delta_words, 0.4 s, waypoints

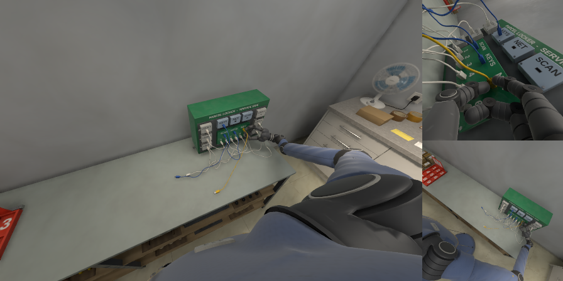R 274 760 815, -95 -11 30, 24 -87 44, 0, tips 0 -17 172, 15 8 174, -15 -25 119. Base. Head -24 47. Camera 925, 0 73 68, 100 0 0

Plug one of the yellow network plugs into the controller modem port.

R tipaway 0 open 2t500486499i500510505m500500500 E503500
